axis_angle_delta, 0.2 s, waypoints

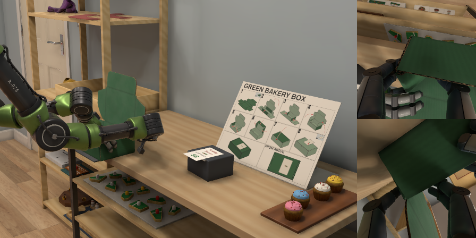R 644 -91 76, -11 96 -25, -90 1 44, 46, tips 0 -32 146, 12 31 147, -12 31 147. L 550 -104 46, 53 -12 -84, 1 99 -14, 45, tips 0 32 146, 12 -31 147, -12 -30 147. Base. Camera -259 -1477 614, 62 74 -28, 77 -64 1

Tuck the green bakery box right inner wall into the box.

right position: 0.0 0.0 0.0; gripper: 4.6; thumb: 0.0 0.0 -0.1; index: 0.0 0.0 0.0; middle: 0.0 0.1 0.0
left position: 0.1 -0.9 -0.4; rotation: 0.13 0.08 0.99 0.5; gripper: 4.0; thumb: 0.0 -0.1 0.0; index: 0.0 0.5 0.0; middle: 0.0 0.5 0.0
base: 0.0 0.0 0.0
